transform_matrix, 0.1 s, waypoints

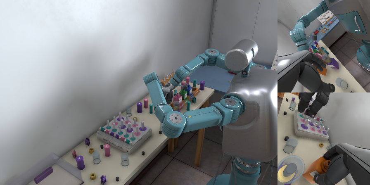R 537 112 906, 0 0 -100, 74 68 0, 39, tips 15 19 124, 21 73 126, 4 73 125. L 458 250 998, 0 0 -100, 0 100 0, 52, tips 15 -14 125, 21 -81 126, 4 -80 126. Base. Camera -172 1290 1784, 53 -68 -50, -80 -60 -2
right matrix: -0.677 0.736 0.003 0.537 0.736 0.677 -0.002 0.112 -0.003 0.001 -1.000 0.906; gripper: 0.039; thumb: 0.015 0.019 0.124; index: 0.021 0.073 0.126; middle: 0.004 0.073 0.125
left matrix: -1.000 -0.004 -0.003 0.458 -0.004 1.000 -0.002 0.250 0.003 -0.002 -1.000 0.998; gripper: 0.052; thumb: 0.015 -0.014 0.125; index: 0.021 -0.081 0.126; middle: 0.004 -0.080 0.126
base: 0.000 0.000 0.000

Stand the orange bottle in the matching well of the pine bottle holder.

right matrix: -0.669 0.743 -0.003 0.538 0.743 0.669 0.001 0.110 0.003 -0.002 -1.000 0.936; gripper: 0.025; thumb: 0.017 0.039 0.120; index: 0.021 0.061 0.123; middle: 0.004 0.066 0.123
left thumb: 0.015 -0.013 0.125
base: 0.000 0.001 0.000
